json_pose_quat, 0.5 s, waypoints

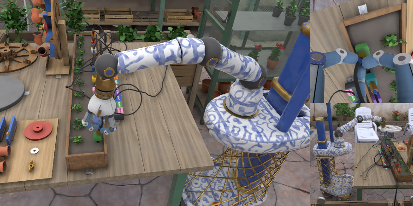R 691 136 134, 14 4 -99, 69 -72 7, 6, tips 0 -15 133, 7 6 128, -9 3 128. Base. Camera 701 808 805, -22 -75 -63, -97 21 9
{"arm": {"position": [0.691, 0.136, 0.134], "rotation": [0.008, 0.925, 0.372, 0.072], "gripper": 0.006, "thumb": [0.000, -0.015, 0.133], "index": [0.007, 0.006, 0.128], "middle": [-0.009, 0.003, 0.128]}, "base": [0.000, 0.000, 0.000]}

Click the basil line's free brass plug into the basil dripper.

{"arm": {"position": [0.703, 0.131, 0.109], "rotation": [0.013, 0.927, 0.369, 0.065], "gripper": 0.021, "thumb": [0.000, 0.013, 0.109], "index": [-0.019, -0.011, 0.102], "middle": [0.019, -0.011, 0.101]}, "base": [0.000, 0.000, 0.001]}
